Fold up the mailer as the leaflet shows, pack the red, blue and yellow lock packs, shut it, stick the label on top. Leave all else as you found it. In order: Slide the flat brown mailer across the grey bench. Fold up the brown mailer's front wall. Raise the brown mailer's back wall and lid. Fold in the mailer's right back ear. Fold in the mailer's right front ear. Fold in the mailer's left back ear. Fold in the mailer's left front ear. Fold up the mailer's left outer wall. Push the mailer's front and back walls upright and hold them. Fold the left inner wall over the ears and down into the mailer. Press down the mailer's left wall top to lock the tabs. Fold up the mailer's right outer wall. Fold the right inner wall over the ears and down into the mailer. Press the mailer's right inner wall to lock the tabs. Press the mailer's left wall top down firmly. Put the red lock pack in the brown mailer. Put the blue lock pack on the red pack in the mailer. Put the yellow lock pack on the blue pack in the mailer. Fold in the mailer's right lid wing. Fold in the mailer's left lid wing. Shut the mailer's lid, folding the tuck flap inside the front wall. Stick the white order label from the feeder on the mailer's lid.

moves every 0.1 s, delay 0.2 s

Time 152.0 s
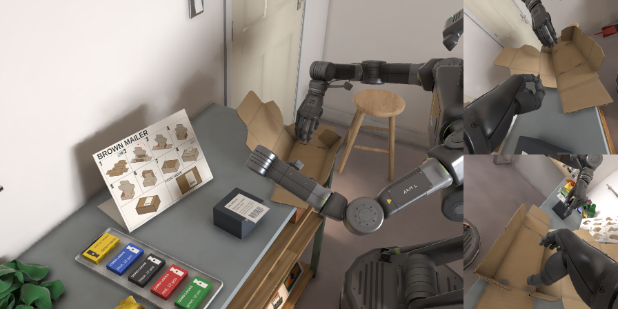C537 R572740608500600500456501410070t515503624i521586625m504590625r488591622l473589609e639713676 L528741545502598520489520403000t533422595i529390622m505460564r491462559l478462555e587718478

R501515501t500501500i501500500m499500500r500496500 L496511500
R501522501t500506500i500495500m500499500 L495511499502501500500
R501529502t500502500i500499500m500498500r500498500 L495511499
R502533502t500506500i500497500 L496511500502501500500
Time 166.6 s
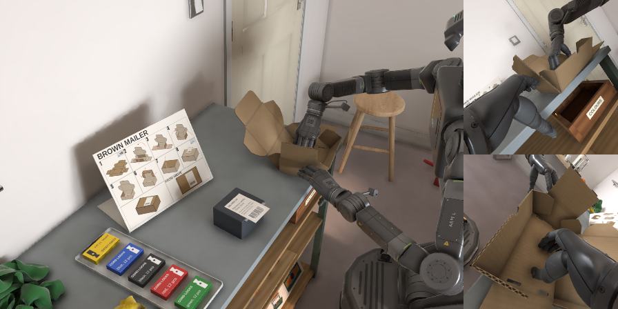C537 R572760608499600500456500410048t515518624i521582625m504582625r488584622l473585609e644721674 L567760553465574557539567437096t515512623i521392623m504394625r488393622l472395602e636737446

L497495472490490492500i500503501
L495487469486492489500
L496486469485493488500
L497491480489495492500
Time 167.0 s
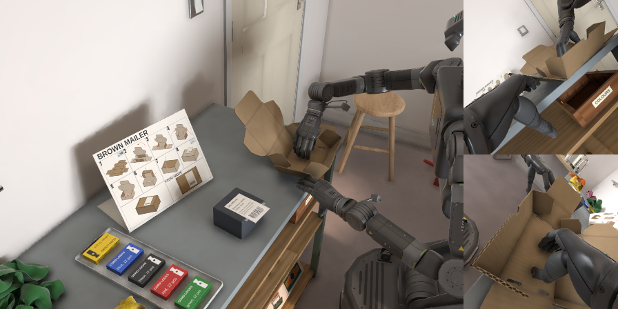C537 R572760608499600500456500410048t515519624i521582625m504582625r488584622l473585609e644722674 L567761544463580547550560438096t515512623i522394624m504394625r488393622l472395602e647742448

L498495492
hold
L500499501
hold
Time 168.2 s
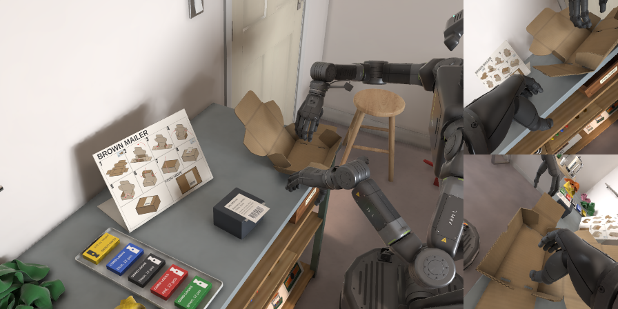C537 R572737610502600498451499413057t515511625i521583625m504583625r488584622l473585609e640712677 L557739531488598513573518434058t515491624i521420625m504415625r488415622l472409608e618733451

R501491519493518492500 L501454539493494494500t500490500i500505500m500511500r500511500l500511500
R501494519492518492500 L512466545497495498500t500493500i500503500m500505500r500505500l500504500
R502495518492517492500 L523481548501496502500t500498500m500503500r500503500l500504500e472491542
R502495518493517492500 L531493549504498506500t500501500l500504500
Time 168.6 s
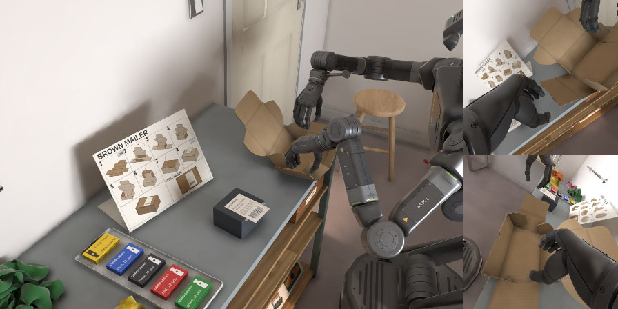C537 R572732617511598487432498426057t515511625i521583625m504583625r488584622l473585609e645710681 L557722545496600503579505439035t515478624i521429625m504429625r488428622l472424609e594726471

R502494518493517492500 L534502548506499508500t500496499i500503499m500503499
R501495518493517492500 L536506548507500509500t500498500i501500500m500501500l500501500
R501495518492517492500 L538509546506499510500t500496500i500502500m500501500
R502496518492517492500 L540514543505499511500t500501500i500499500m500499500
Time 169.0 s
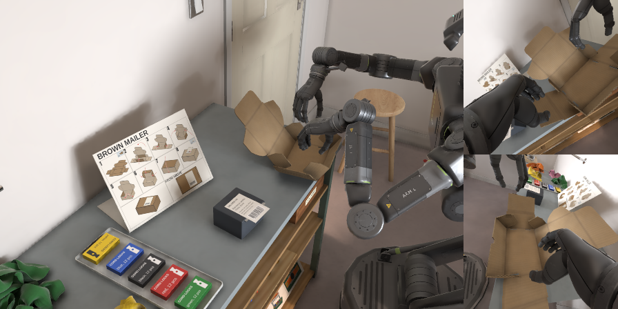C537 R573730625518594472416500446057t515511625i521583625m504583625r488584622l473585609e650709684 L571722567485598511579518442030t515476624i521431625m504431625r488429622l472427609e590728486

R503497518491516492500 L541519539505499513500t500501500
R505499518490516493500 L543525535504499514500t500501500
R506501518488515494500 L544527532504498515500
R507503518487515494500 L544529531503498515500e516519531
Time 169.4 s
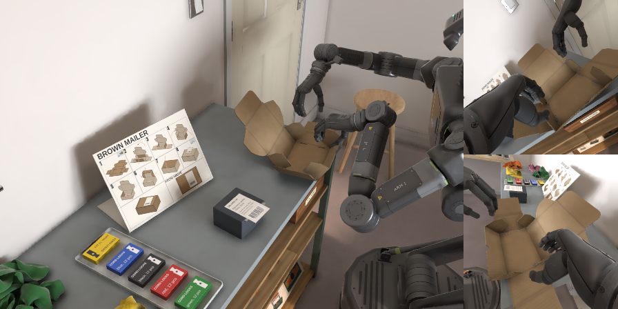C537 R574729632519588456406503466057t515511625i521583625m504583625r488584622l473585609e657709687 L586730583468593515576535445031t515476624i521431625m504430625r488429622l472427609e593736500

R508504518487514494500 L535523524503499512500e513514525
R508504517487514495500 L519512512
R508505517486514495500 L506504502
R508504517486514495500
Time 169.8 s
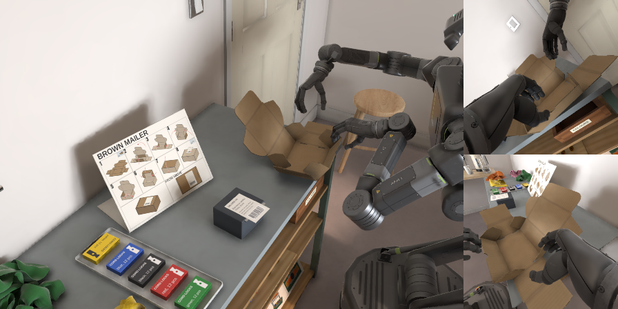C537 R577730638515577437401506484057t515511625i521583625m504583625r488584622l473585609e667709690 L597737591455588518571547448031t515476624i521431625m504430625r488429622l472427609e598742509

R509505517486514494500
R509504518486514494500e526492505
R509505517487514495500
R508505517487514495500
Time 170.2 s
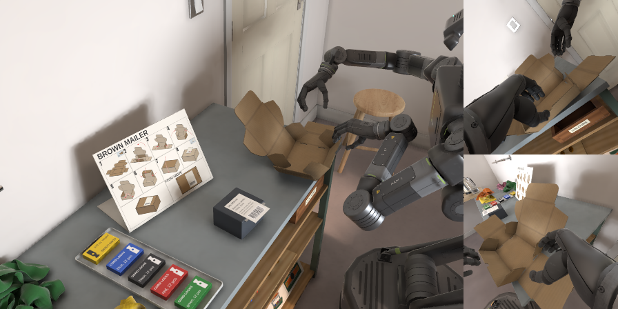C537 R579732644508564424401511499057t515511625i521583625m504583625r488584622l473585609e677708691 L597737591456588518571546447031t515476624i521431625m504430625r488429622l472427609e598742509

R507504513489511496500
hold
R501499501498502499500
R500499498
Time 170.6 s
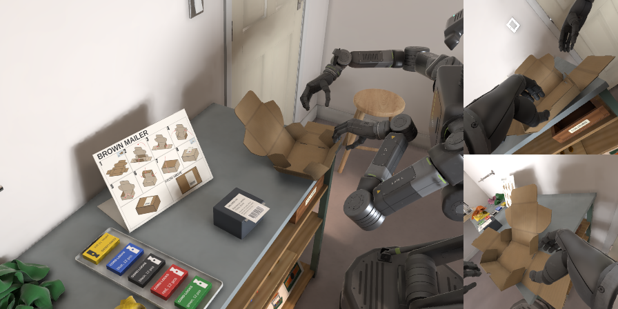C537 R582733649499552415402517512057t515511625i521583625m504583625r488584622l473585609e684705693 L597737591456588518571546447031t515476624i521431625m504430625r488429622l472427609e598742509

hold
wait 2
R501499499 L501499498
R502499498
hold
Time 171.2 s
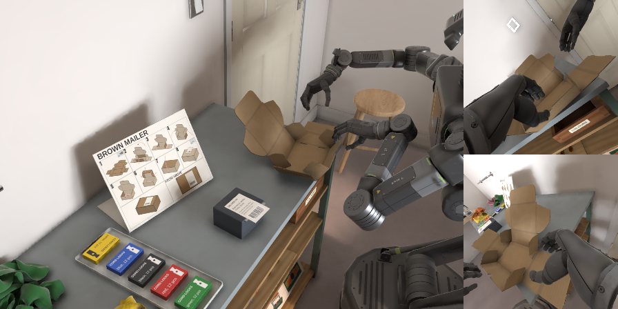C537 R582733649499552415402517512057t515511625i521583625m504583625r488584622l473585609e684705693 L597737591456588518571546447031t515476624i521431625m504430625r488429622l472427609e598742509

hold
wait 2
Rt500494500i500508499m500503500
Rt499479498i500523495m500516498r500508499l500504499
Rt499466492i500535489m500531493r499525495l499513496
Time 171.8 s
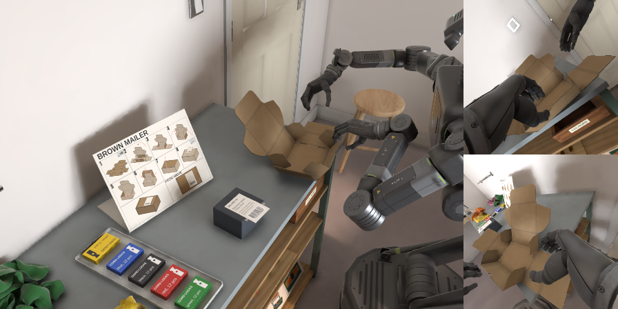C537 R582733649499552415402517512064t515507625i521588625m504585625r488584622l473585609e685705693 L597737591456588518571546447031t515476624i521431625m504430625r488429622l472427609e598742509

Rt500464486i499533486m500538487r500537488l498526487
Rt499474485i500523487m500531485r500535485l498528483
Rt500486489i500512492l498525480
Rt501495494r500510493l499513487
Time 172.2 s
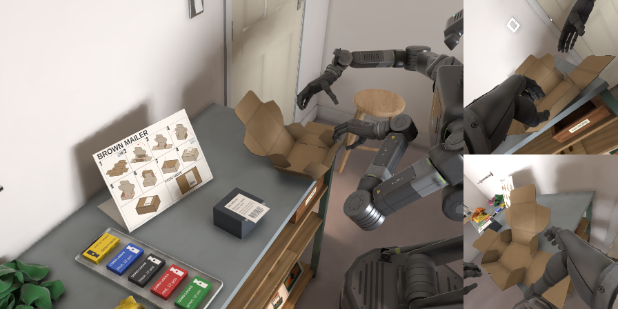C537 R582733649499552415402517512096t514467611i521626609m504627611r487625609l470615594e685705693 L597737591456588518571546447031t515476624i521431625m504430625r488429622l472427609e598742509

Rt502498497r500504497l499507492
R498500498500501500500 L500501499
R490507493497505498500 L497509501500500501500
R482515488493510496500 L493519504
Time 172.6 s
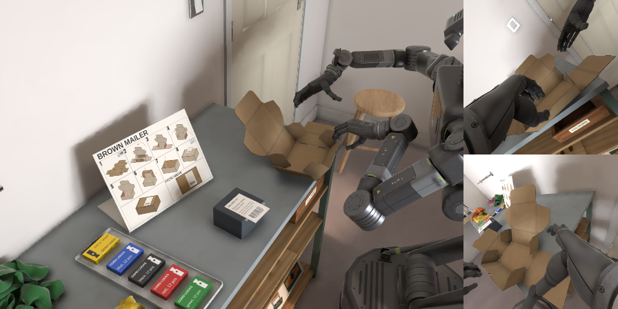C537 R582733649499552415402517512096t515464606i521629607m504630608r487631605l469625583e684705693 L597737591456588518571546447031t515476624i521431625m504430625r488429622l472427609e598742509

R477520484491514494500 L490524505
R475521484491515494500 L489523505
R475520483491515495500 L490521504e501502490
R476520485492514495500 L491518503e500501491
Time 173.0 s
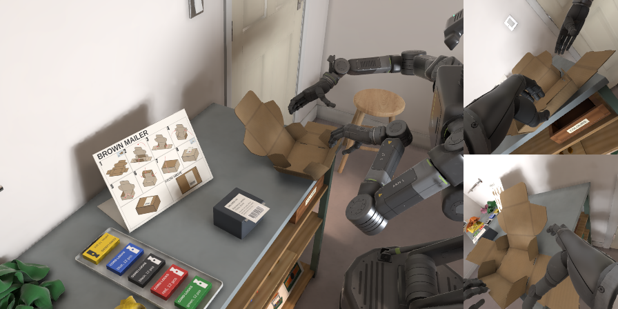C537 R573740644488543411407526525096t516464606i521629607m504630608r487631605l469625583e680711691 L594745593455588518571547447031t515476624i521431625m504430625r488429622l472427609e600743505

R485513489495510497500 L494511501e499500495
L497504500
R500499498 L500500499
R501498499500500500500
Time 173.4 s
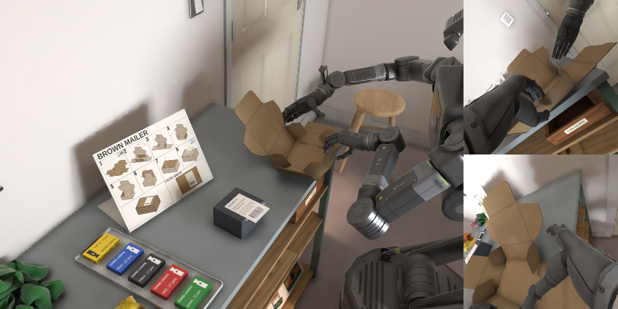C537 R566745640478537410412532535096t516464606i521629607m504630608r487631605l469625583e676715689 L591751594455588518571547447031t515476624i521431625m504430625r488429622l472427609e600744502

hold
hold
Lt500496500i500504500m500504500r500505500l500505500
hold
Lt500496500m500504500r500505500l500505500
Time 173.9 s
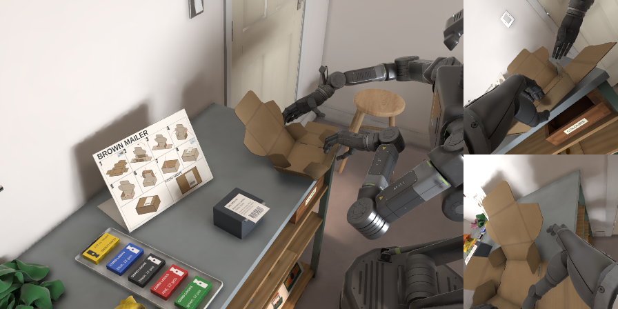C537 R566745640478537410412532535096t516464606i521629607m504630608r487631605l469625583e676714689 L591751594455588518571547447027t515474624i521433625m504432625r488432622l472430610e600744502

Lt500496500i500504500m500504500r500505500l500506500
Lt500496500m500504500r500505500l500506500
Lt500496500i500504500m500504500r500505500l501506500
Lt500496500i500504500m500504500r500505500l501506500
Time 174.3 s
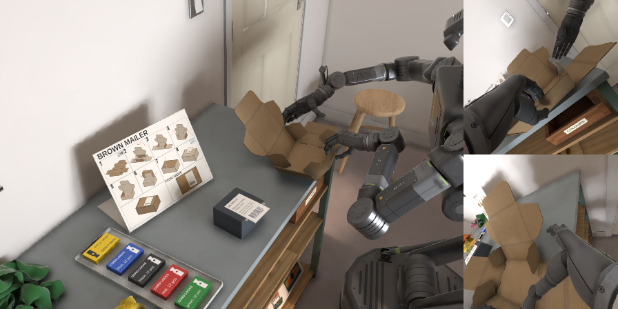C537 R566745640478537410412532535096t516464606i521629607m504630608r487631605l469625583e676714689 L591751594455588518571547447019t515470624i521437625m504436625r488438622l472436610e600744502

Lt500496500i500504500m500504500r500505500l500506500
Lt500496500i500504500m500504500r500505500l500506500
Lt500496500i500504500m500505500r500505500l500505500
Lt500496500i500504500m500505500r500505500
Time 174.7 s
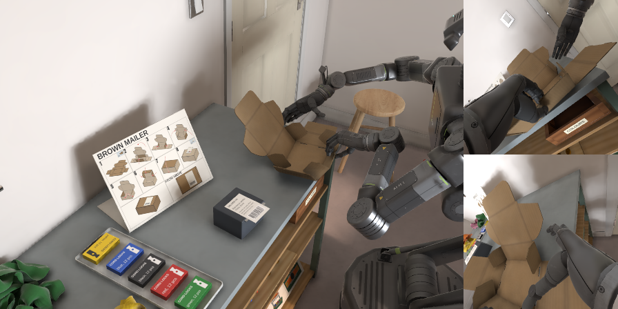C537 R566745640478537410412532535096t516464606i521629607m504630608r487631605l469625583e676714689 L591751594455588518571547447009t515465624i521441625m504441625r488444622l472444610e600744502

Lt500496500i500504500m500505500
Lt499496500i500505500m500505500
Lt500499500i500501500m499500500r500502500l500502500
Lt501485494i499508496m500502498
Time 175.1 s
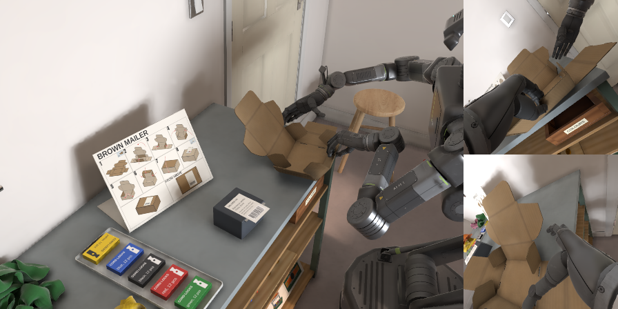C537 R566745640478537410412532535096t516464606i521629607m504630608r487631605l469625583e676714689 L591750594455588518571547447001t515462625i521445626m504448625r488449622l472447610e600744502

Lt503471486i499515493m500506496
Lt505463479i498521490m501509495
Lt504466480i498521489
L498499500499500497500t504466480i497523489m501510495r500501500l500501500
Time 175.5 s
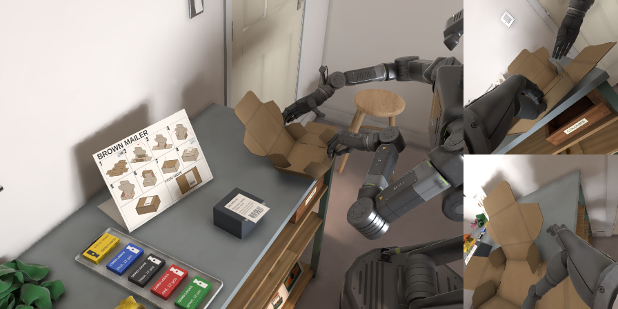C537 R566745640478537410412532535096t516464606i521629607m504630608r487631605l469625583e676714689 L591751594455588518571547447000t517458623i523444626m504448624r488450622l472449610e600744502

L495498502497499491500
L492496503495499485500t503467481r500502499
L491497503494499483500r501507497
L490497503493500483500
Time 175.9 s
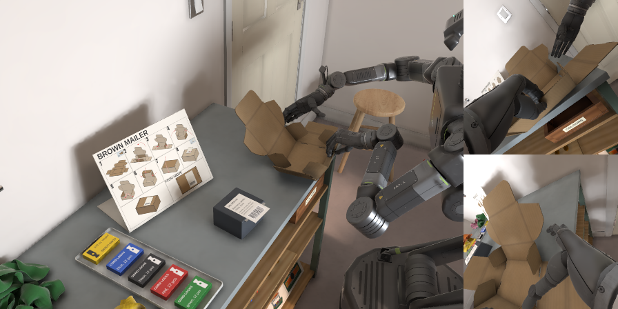C537 R567745640478537410412532535096t516464606i521629607m504630608r487631605l469625583e676714689 L590750594464592514576538447000t516457623i521445625m504448624r487450622l472449610e599743505

L491498503493501483500
L491499502493501483500r501504498e492491513
L491499502493501483500e490488512
L490500503493500483500e486483511
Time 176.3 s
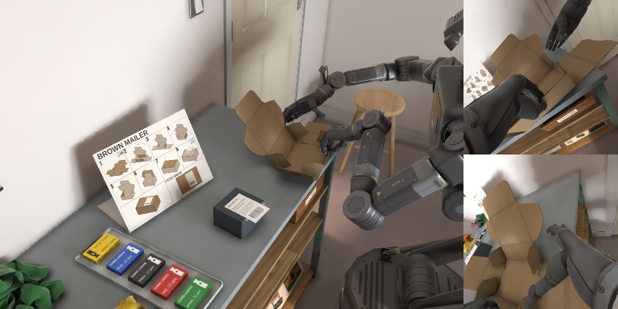C537 R566745640478537410412532535096t516464606i521629607m504630608r487631605l469625583e676715689 L587749596489599505581512443000t516458623i521445625m504448624r487451622l472449610e597740509

L490500503493500483500e484479509
L493500501494500486500e487482506
Le493490503
hold
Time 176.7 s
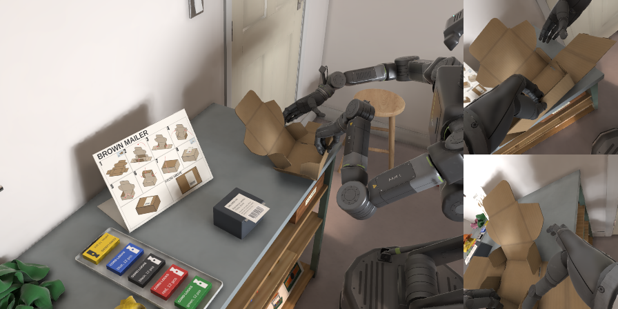C537 R566745640478537410412532535096t516464606i521629607m504630608r487631605l469625583e676714689 L584749597508600497582492443000t516458623i521445625m504448624r487452622l472449610e591733513

hold
hold
L500501499
R500499498
R497500490500501500500
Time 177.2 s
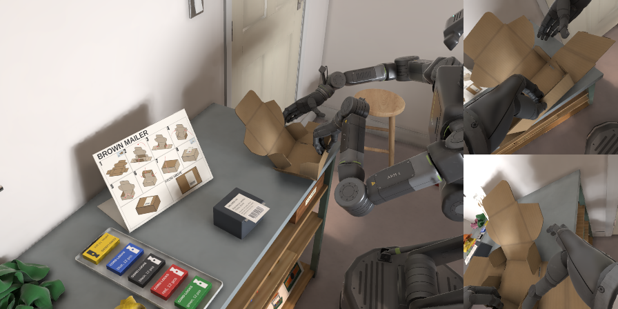C537 R566745640478537410412532535096t516464606i521629607m504630608r487631605l469625583e676714689 L584749597510599496581490443000t516458623i521445625m504448624r487452622l472449610e590732513

R494500481
R492500476500501501500
R492501475500501501500
R492501476500501501500
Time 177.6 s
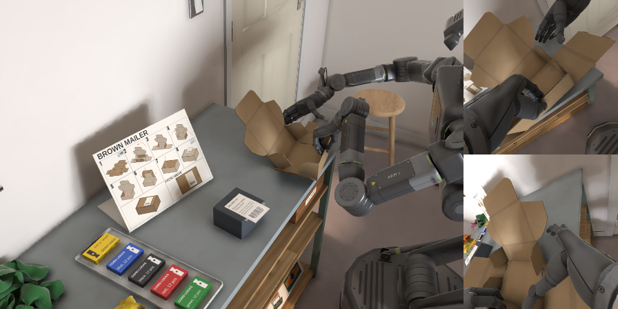C537 R564746634477537410412532536096t516464606i521629607m504630608r487631605l469625583e673716688 L584749597510599496581490443000t516458623i521445625m504448624r487452622l472449610e590732513

R492501476500501501500e487504496
R492501475500501501500
R494501476500501501500
R502500481500501501500 Lt502467481i499524488
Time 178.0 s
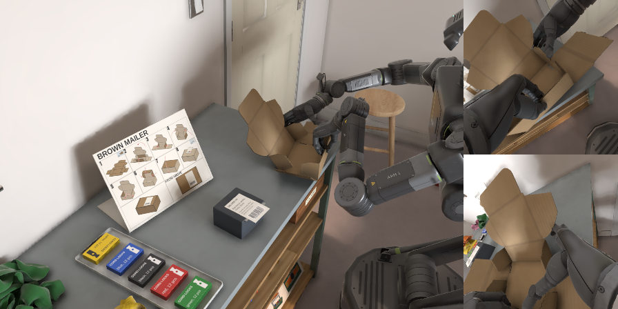C537 R561747625475536410412531537096t516464606i521630607m504630608r487631605l469625583e668718686 L584749597510599496581490443000t516458623i520445625m504449624r488453621l472449610e590732513

R510499486500501501500
R515499489
R515499490501501501500
R515499490
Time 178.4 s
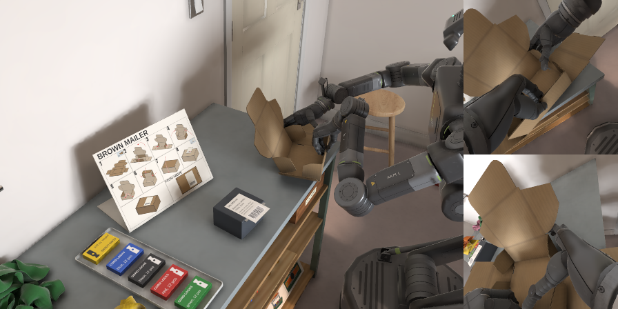C537 R563747619474536410413531538096t516464606i521630607m504630608r487631605l469625583e669719686 L584749596510599496582490443000t517458623i520445625m504449624r488454621l472449610e590732513

R514499490
R510499493 Lm500508496r500501500
R504499496500500501500
Lr500499500
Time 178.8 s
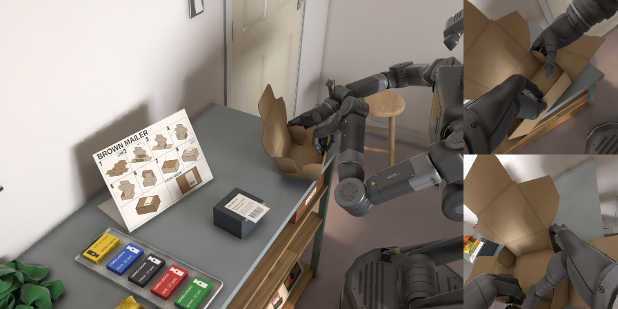C537 R568747616472536411413529539096t516464606i521631606m504630608r487631605l469625583e672720686 L584749596510599496582490443000t517458623i520445625m504449624r488454621l472449610e590732513

hold
hold
R503499498500496499500 Lt501467482m501507497r501503499
R506499498500492499500
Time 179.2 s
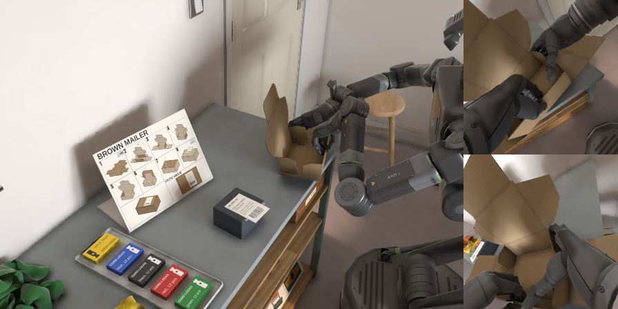C537 R568747616472536411413529539096t516464606i521631606m504630608r487631605l469625583e673720686 L584749596510599496582490443000t516458623i520445625m503449624r488453621l472449610e590732513

R510499497499495500500i500498502e502487506
R514500493498503501500i500497502
R514501491498507504500
R510504493501505508500i499497502
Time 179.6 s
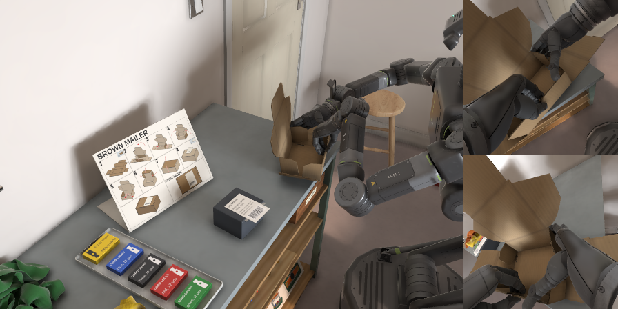C537 R572747615474535410412529537096t516464606i521630607m504630608r488632604l469625583e674717688 L584749596510599496582490443000t516459624i520445625m503450624r489454621l472449610e590732513

R504507496503501511500
R502508497505500512500r499497501
R501507498504500509500t499500500r500498501
Rt495501500
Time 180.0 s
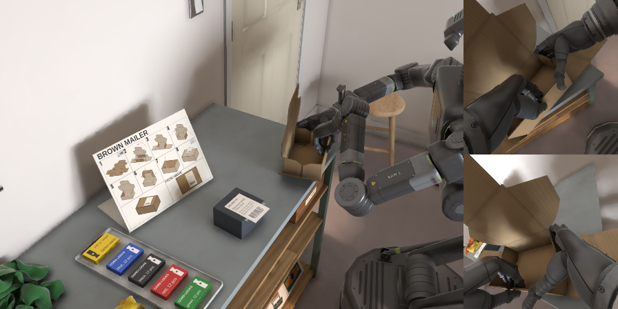C537 R573749615467534412410517540096t519463606i520629607m504630608r487631604l469625583e679723685 L584749596510599496582490443000t516459624i520445625m503450624r489454621l472449610e590732513

hold
Ri501499501
Rt491502501
Rt489502501 L500500500t500475488i500517492m501504497r500501499
